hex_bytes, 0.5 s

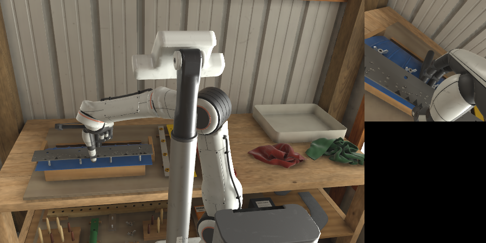R -309 716 1058, -2 100 8, -18 -9 98, 57, tips 21 30 176, 33 108 178, 9 107 178, -14 60 79, -31 60 72. Base. Camera 861, 3 47 88, 100 -6 0

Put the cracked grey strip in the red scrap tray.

5DD8AA81983E81C656B18800800800800800800800800800800800800800800800800800800
